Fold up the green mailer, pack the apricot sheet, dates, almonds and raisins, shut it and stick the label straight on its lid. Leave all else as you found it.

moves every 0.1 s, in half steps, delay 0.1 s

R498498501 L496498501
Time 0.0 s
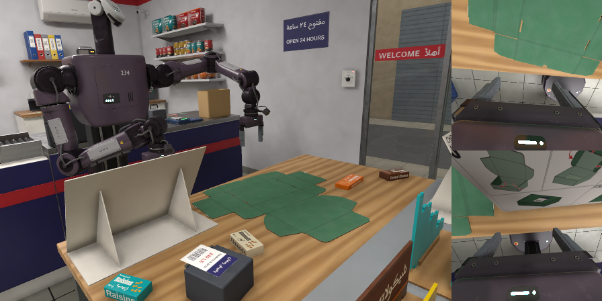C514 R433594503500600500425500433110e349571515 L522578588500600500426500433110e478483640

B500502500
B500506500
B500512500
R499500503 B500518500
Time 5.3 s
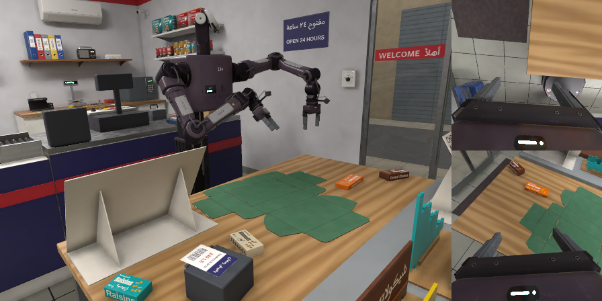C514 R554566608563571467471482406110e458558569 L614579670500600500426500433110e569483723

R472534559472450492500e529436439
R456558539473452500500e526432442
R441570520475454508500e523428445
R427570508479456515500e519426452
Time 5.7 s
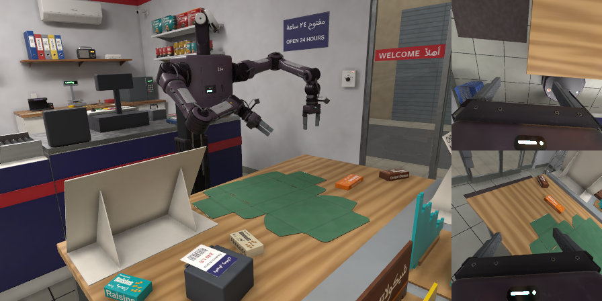C514 R545577619576562480509460409110e466539551 L614579670500600500426500433110e569483723

R416570493481460521500e517426459
R406572468481468527500e512426465
R402570442479476532500e509430470
R400562420477484532500e506430473
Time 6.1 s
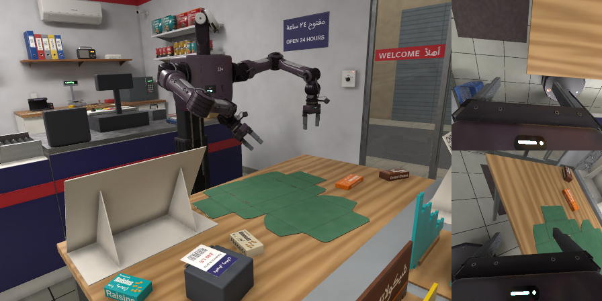C514 R526593613567573488540452422110e469521543 L614578670500600500425500433110e569483723

R401550405477490534500e499432477
R407536397479496532500e497434482
R413524397478502530500e498442488
R424514404479506526500e498452492
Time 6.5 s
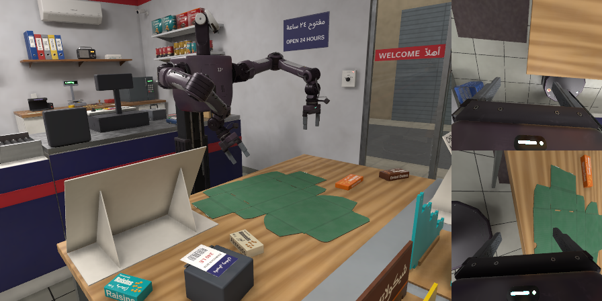C514 R505602591548585477554451432110e469506539 L614579670500600500426500433110e569483723

R434504416479506521500e501460496
R444500429483506518500e501468497
R459496448487506512500e501474497
R473496467492504509500e499482498
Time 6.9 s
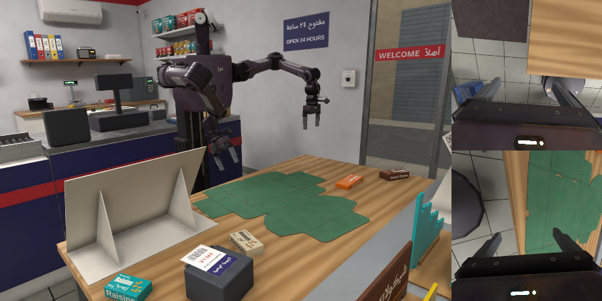C514 R494602576537587466558450436110e468499538 L614579670500600500425500433110e569483723

R486498483e499488498
Re499496498
hold
hold
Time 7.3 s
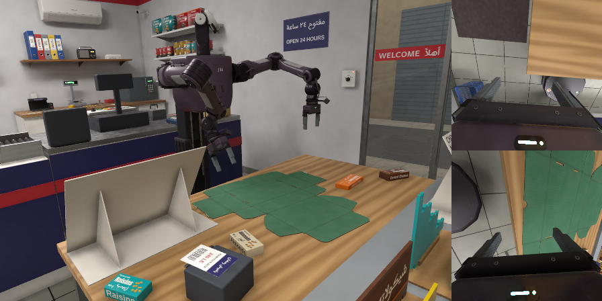C514 R492602573534587463559450436110e468496537 L614578670500600500426500433110e569483723

hold
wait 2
R494498502
hold
hold
